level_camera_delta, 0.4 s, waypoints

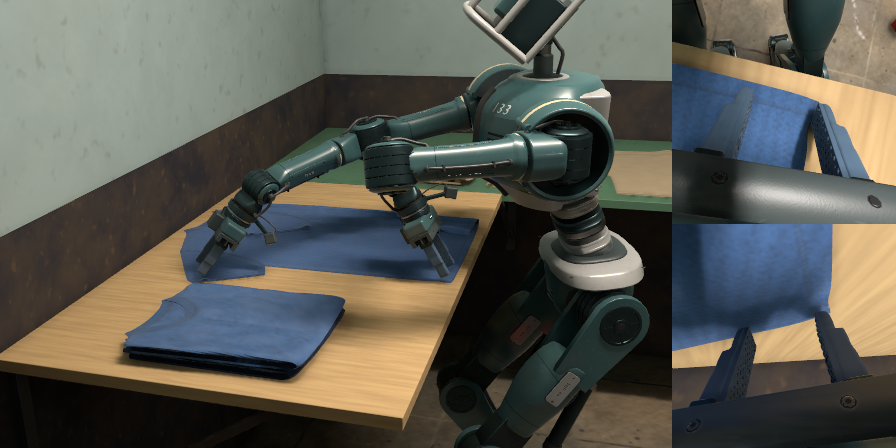R -305 661 1676, -63 77 -10, 18 1 -98, 50. L 208 662 1627, 47 87 -15, -29 0 -96, 49. Base. Camera 1489, -1 33 94, 100 3 0

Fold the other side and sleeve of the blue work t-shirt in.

R500503506499500501505 L501504506500500500507 B500500500
